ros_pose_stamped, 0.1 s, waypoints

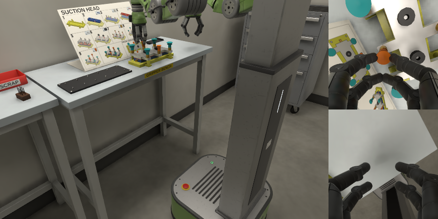R 450 -279 956, 0 0 -100, -59 -81 0, 40, tips 19 -28 147, 18 28 147, -18 28 146, -18 -28 147. L 564 21 949, 0 0 -100, -91 41 0, 17, tips 18 16 147, 18 -17 146, -18 -6 143, -18 5 142. Base. Camera -385 821 1258, 60 -62 -51, -72 -69 -2
right_pose: {position: {x: 0.4496, y: -0.2787, z: 0.9556}, orientation: {x: 0.950, y: -0.311, z: -0.001, w: 0.001}}
right_gripper: {position: 0.0398}
right_thumb: {thumb_x: 0.0189, thumb_y: -0.0283, thumb_z: 0.1468}
right_index: {index_x: 0.0184, index_y: 0.0275, index_z: 0.1469}
right_middle: {middle_x: -0.0184, middle_y: 0.0279, middle_z: 0.1463}
right_ring: {ring_x: -0.0184, ring_y: -0.0279, ring_z: 0.1468}
left_pose: {position: {x: 0.5642, y: 0.0209, z: 0.9495}, orientation: {x: -0.542, y: 0.840, z: 0.001, w: 0.000}}
left_gripper: {position: 0.0167}
left_thumb: {thumb_x: 0.0183, thumb_y: 0.0161, thumb_z: 0.1465}
left_index: {index_x: 0.0184, index_y: -0.0166, index_z: 0.1460}
left_middle: {middle_x: -0.0184, middle_y: -0.0060, middle_z: 0.1427}
left_ring: {ring_x: -0.0184, ring_y: 0.0049, ring_z: 0.1423}
base: {forward: 0.0000, left: 0.0000, turn_left: 0.000}

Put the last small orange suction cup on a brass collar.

right_pose: {position: {x: 0.4496, y: -0.2788, z: 0.9555}, orientation: {x: 0.951, y: -0.309, z: -0.003, w: 0.001}}
right_gripper: {position: 0.0401}
right_thumb: {thumb_x: 0.0189, thumb_y: -0.0288, thumb_z: 0.1468}
right_index: {index_x: 0.0184, index_y: 0.0283, index_z: 0.1473}
right_middle: {middle_x: -0.0184, middle_y: 0.0280, middle_z: 0.1462}
right_ring: {ring_x: -0.0184, ring_y: -0.0282, ring_z: 0.1469}
left_pose: {position: {x: 0.5637, y: 0.0210, z: 0.9485}, orientation: {x: -0.541, y: 0.841, z: -0.005, w: 0.000}}
left_gripper: {position: 0.0015}
left_thumb: {thumb_x: 0.0183, thumb_y: -0.0011, thumb_z: 0.1393}
left_index: {index_x: 0.0184, index_y: 0.0073, index_z: 0.1350}
left_middle: {middle_x: -0.0184, middle_y: 0.0060, middle_z: 0.1367}
left_ring: {ring_x: -0.0184, ring_y: -0.0061, ring_z: 0.1363}
base: {forward: -0.0003, left: 0.0000, turn_left: 0.000}
